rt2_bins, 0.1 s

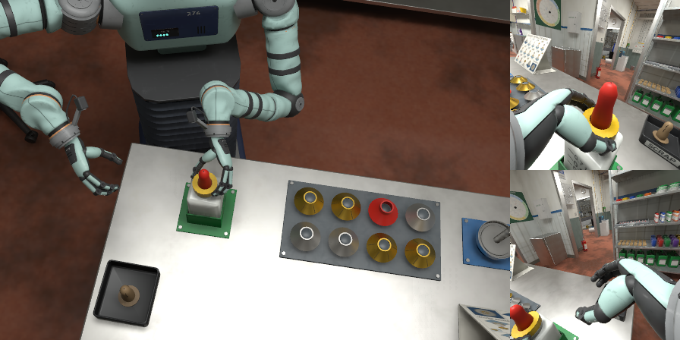R 495 -179 1093, 16 79 -60, 98 -20 0, 48, tips 12 9 104, 18 69 105, 3 70 105. L 489 13 975, 54 -62 -58, -76 -65 0, 54, tips 13 -6 105, 18 -72 105, 3 -73 105. Camera 1024 -20 2186, -41 12 -90, 16 99 5

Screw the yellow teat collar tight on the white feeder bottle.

0 128 128 128 128 128 128 102 128 128 128 128 128 128 128 128 128 129 128 128 128 128 98 129 128 128 128 128 128 128 128 128 128
